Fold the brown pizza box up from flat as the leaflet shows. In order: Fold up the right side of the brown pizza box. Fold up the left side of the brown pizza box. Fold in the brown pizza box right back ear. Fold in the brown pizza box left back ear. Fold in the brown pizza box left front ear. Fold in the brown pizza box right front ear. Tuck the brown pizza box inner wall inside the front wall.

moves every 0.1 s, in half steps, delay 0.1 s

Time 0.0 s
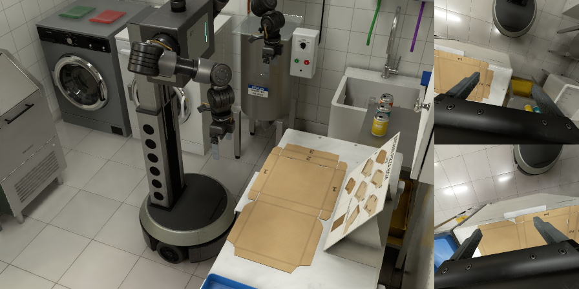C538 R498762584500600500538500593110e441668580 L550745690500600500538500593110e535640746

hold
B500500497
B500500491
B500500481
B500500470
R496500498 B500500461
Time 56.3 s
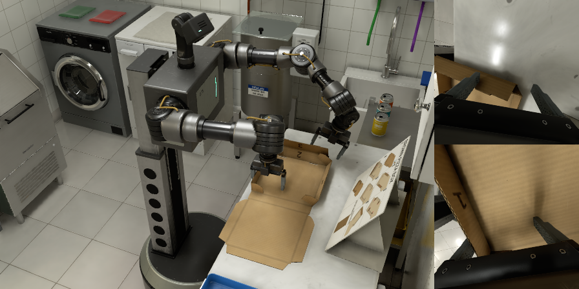C538 R542823599503600498591496460110e535723548 L602810633471595512588532464110e580720665

hold
hold
hold
L493508478
L483512464
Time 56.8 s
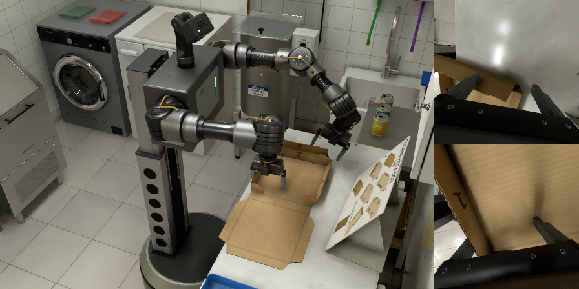C538 R542823599503600498591496460110e535723548 L602809632470595512587532464110e579721664

L467512464
L458508478501500503500
L455506483
L459506479
L468508467498498499500
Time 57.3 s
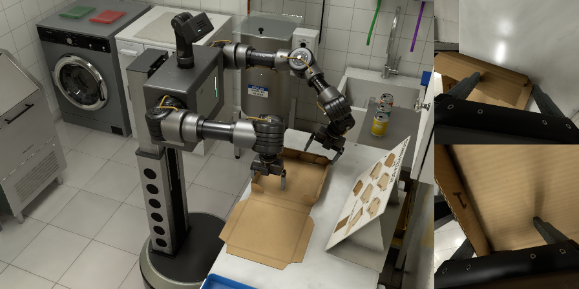C538 R542823599503600498591496460110e535723548 L595810627469594513587533464110e578721663

L473508461497498496500
L478512464494500490500
L483514473492500485500e510494523
R497520505 L489518487490500477500e519488546
R497524505 L493520496487500473500
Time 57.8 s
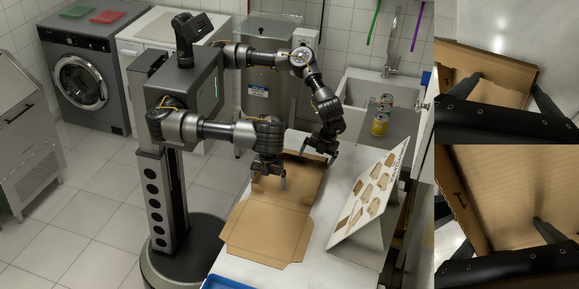C538 R542823599503600498591496460110e535723548 L589812621476597511589526464110e579720664

R497526505 L497522501485502469500
R497528505 L500522504485502472500
R495530504 L503524508488500480500
R495532504 L506528510493500487500
R495534504 L509532516
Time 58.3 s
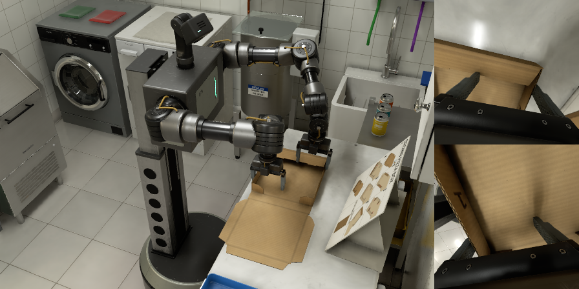C538 R542823599505600498591495460110e535723548 L588815620499600500592501462110e583719675

R495536504 L512534520
L511530517
hold
hold
hold
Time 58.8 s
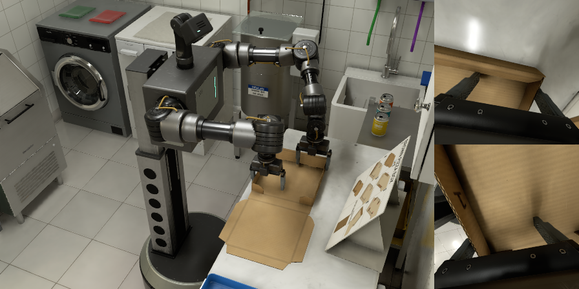C538 R542823599507600497591493460110e535723549 L589819622502600498592498462110e584722678

hold
R495534502 L514508512497500480500
R496534500 L519504515490500459500
R494534499 L518492521487498443500
R493534496 L512480524488496442500
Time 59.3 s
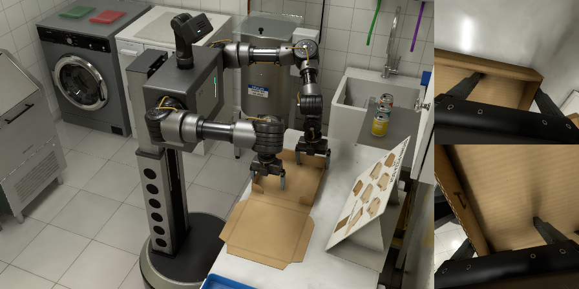C538 R542823599507600498591493460109e535723548 L590819623513599496592486463110e585721680

R492534494 L512480529495492450500e489474474
R491534491 L512488529504492459491
L513496532512490473500
L513502536516488483485
L514508537514490491500
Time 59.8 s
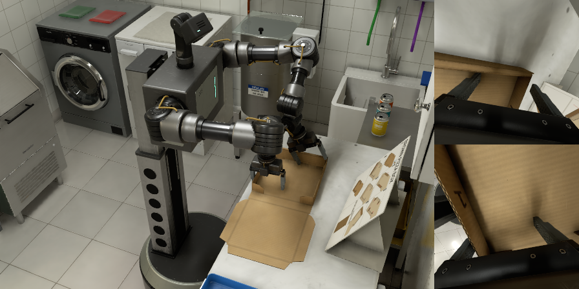C538 R542823599507600499592493462110e535724548 L590814626547588491584453473100e582717674

R491534491 L515514535513494498500
hold
hold
L520516526512504495500
hold
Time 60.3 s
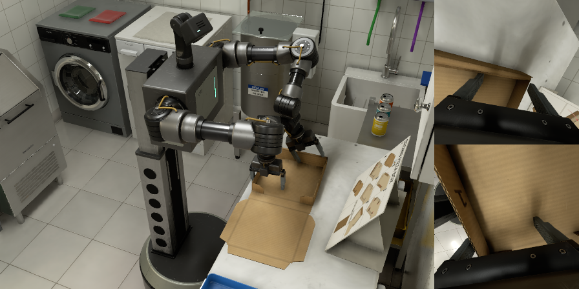C538 R542823599507600499592493462110e535724547 L589813628547588496586453479094e582716672

hold
L519510528e496494491
L520506531512504495500e492482489
L520506531e490478485
L518508530513502493500e491486484
Le494496486
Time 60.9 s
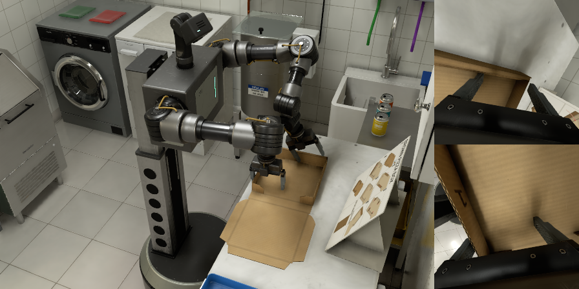C538 R542823599507600499592493463110e535724547 L589812629547588496586453480095e581713672

L519512528
L520514526514506496500
hold
hold
hold
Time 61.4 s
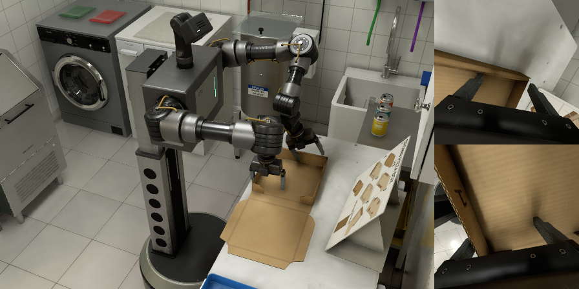C538 R542823599507600499592493463110e535724547 L589812629547588496586453480095e580712671

L516520522510506494500
L514526516506508492500
L512532515505508491500
L516528517505508491500
R491534491 L518524521
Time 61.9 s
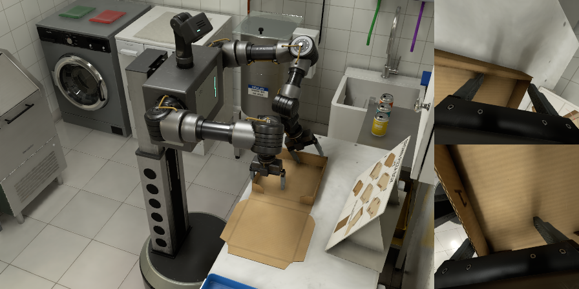C538 R542823599507600499593493463110e535724547 L588814628548587493585451481094e581713671

R490534488 L520518526
L523516530514504494500
L523514533516502495500
L523514533
hold
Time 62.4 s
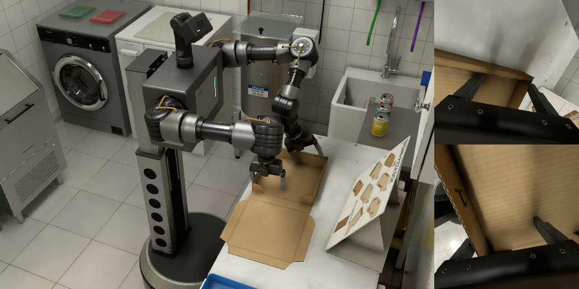C538 R542823599507600500593493463110e535724547 L588814628549587492585451481095e581714671

hold
L517516516515518492500
L511518501514528491500
L507518495512532490500
R490534488 L507518495511528492500
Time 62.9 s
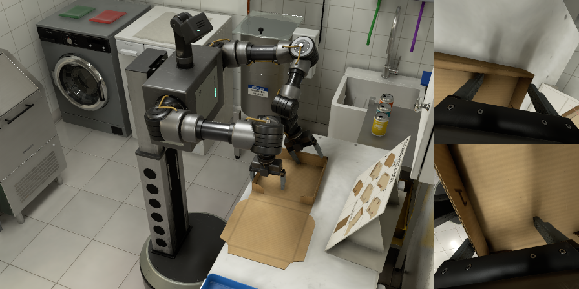C538 R542823599507600499593493463110e535724547 L587815627549586489582450474094e581714671

L512516504510520494500
L514514512509514496500
R490534488 L517512518e499496502
L519510524509508496500e499496502
L522510527
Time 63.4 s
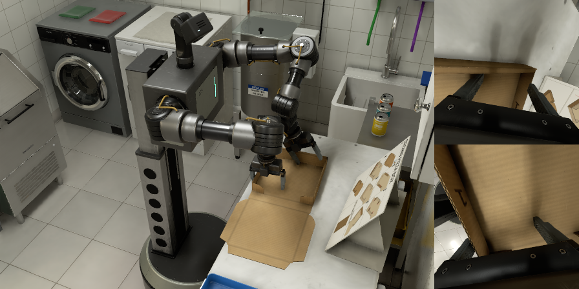C538 R542823599507600499593493463110e535724547 L587815626549586485579449465094e581715673

L522510532512504495500
hold
L523510530
hold
L520512522514506496500
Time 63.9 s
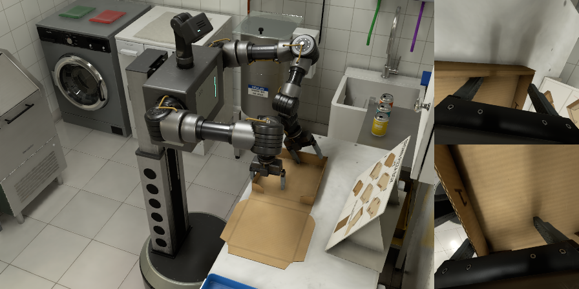C538 R542823599507600500593493463110e535724547 L587815627548586484579449465094e582714674

hold
L518512521
hold
hold
hold
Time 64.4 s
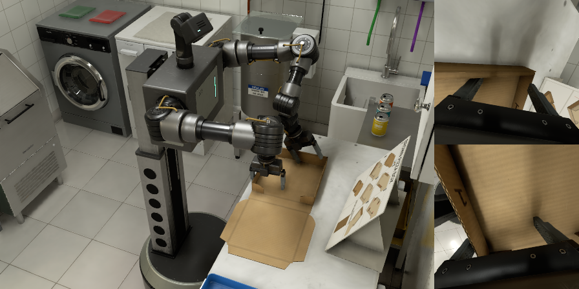C538 R542823599507600500593493463110e535724547 L588815627548586485579450464094e582714675

hold
L519510524513502493500
L521510529513500493500
L523510533514500491500
L523508533514500491500
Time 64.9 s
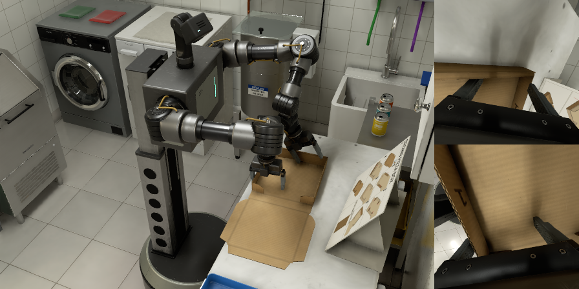C538 R542823599507600500593493463110e535724547 L588815628549586485579449466094e582714674

L522510532
hold
hold
hold
hold
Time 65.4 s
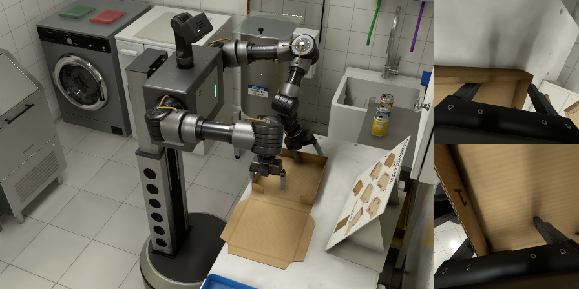C538 R542823599507600500593493464110e535724547 L588814630550586487579449467094e582714674

hold
L520508522513492498500
L521508525513482500500
L519508524514478503500
L518508521515482506500
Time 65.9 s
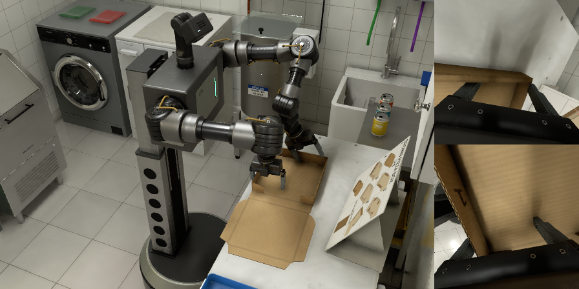C538 R542823599507600499593493464110e535724547 L589815630549587492583451473095e581714673

L515508519515490510500
L513512518514498512500
L511516517512502511500
L509522518513504509500
L508528520513504509500
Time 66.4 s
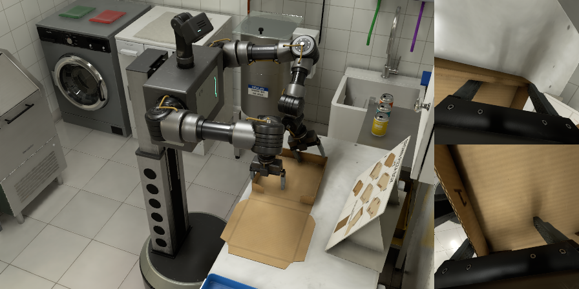C538 R542823599507600499593493463110e535723547 L590816631542591498588459478094e582714674

L507534522516504513500
L507538522516504517500
L504544522517504520500
L504548522517504520500
L505550525517504520500
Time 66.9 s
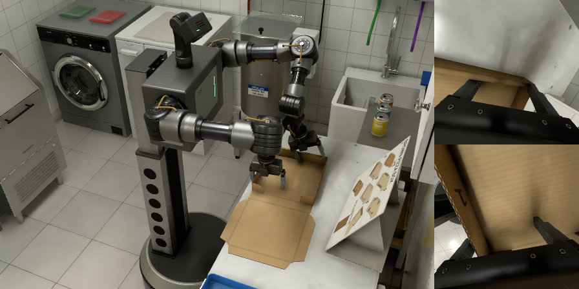C538 R542823599508600499593493463110e535724547 L590816631541591499589460477095e582715674

L505550525
L505550525516504522500
hold
hold
R492530494 L503532511513504509500
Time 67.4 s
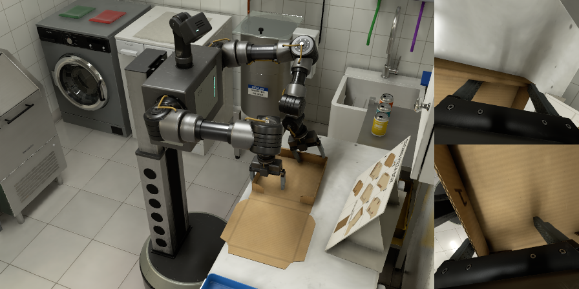C538 R542823599508600499593492464110e535724547 L590816631540591499589460477095e582715675

R494524499 L501512498508502497500e487496468
R496516500 L499498488505502491500
R494508499e497502492 L499482481499502488500
R494500499e497496496 L499462481
R494490499 L501446494501504503503
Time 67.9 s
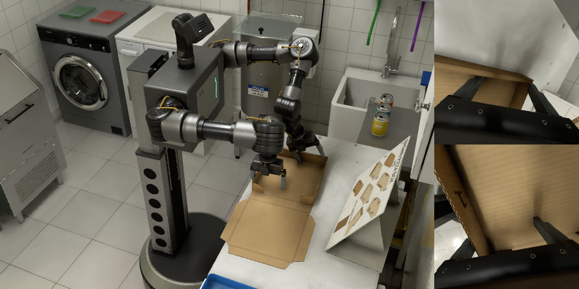C538 R542823599504600499592496462110e535723548 L589814629547588499586454477095e580713669

R490470502 L502430510502506522500
R488444505 L500416525504510536505
R484414501 L499414549503512547500
R481396492 L499420570503512549500
R479388471 L499432579503512549500
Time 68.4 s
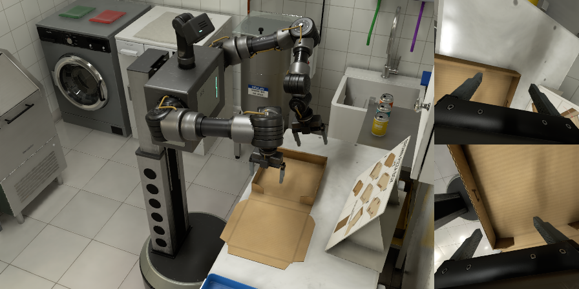C538 R540813599500600500592501461110e533715546 L589798632530596499591471470100e581700684

R475390453e441408449 L499442574504510543500e496470597
R475400440e432416441 L500456561503508529500
R478410439e431428443 L499468545
R481428449 L499484527
R487450464 L499496511502500501500
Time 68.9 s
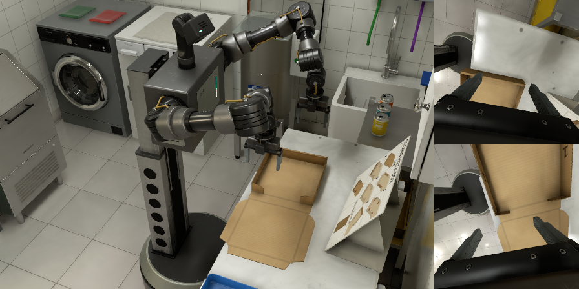C538 R534785587499600501592501461110e519694534 L589784649501600499593499463100e580693706

R494474481
hold
hold
R500502500
hold
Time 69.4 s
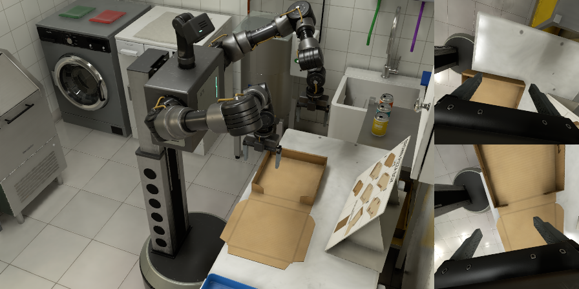C538 R533780584499600501592501461110e513689529 L589783650500600500593500463100e580692707

hold
hold
R498502499 L496500503
hold
hold
hold
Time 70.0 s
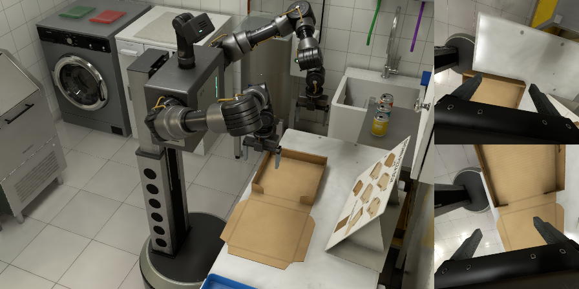C538 R533780584499600500592501461110e513689529 L589783650500600500593500463100e580692708

hold
hold
hold
hold
hold
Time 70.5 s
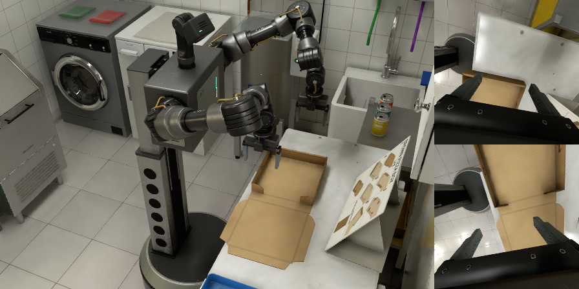C538 R533780584499600500592501461110e513689529 L589783650500600500593500463100e580692708

hold
hold
hold
hold
hold
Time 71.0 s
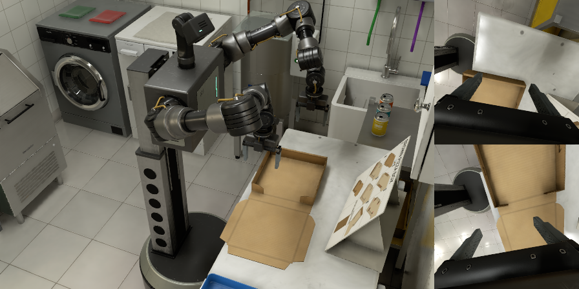C538 R533780584499600500592501461110e513689529 L589783650500600500593500463100e580692708

done
